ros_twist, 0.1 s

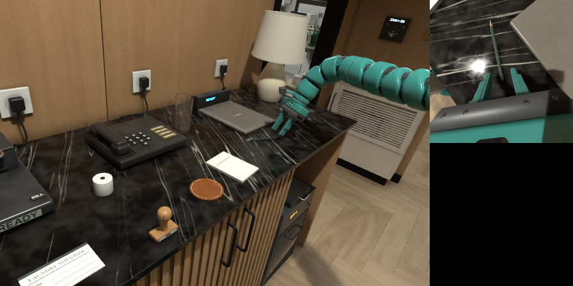R 708 -443 37, 19 42 -89, 91 -42 0, 40. Camera 249 508 506, 55 -68 -48, -73 -67 12

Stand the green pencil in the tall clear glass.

twist: {linear: {x: -0.003, y: -0.005, z: 0.000}, angular: {x: 0.00, y: 0.00, z: 0.00}}
gripper: {position: 0.040}
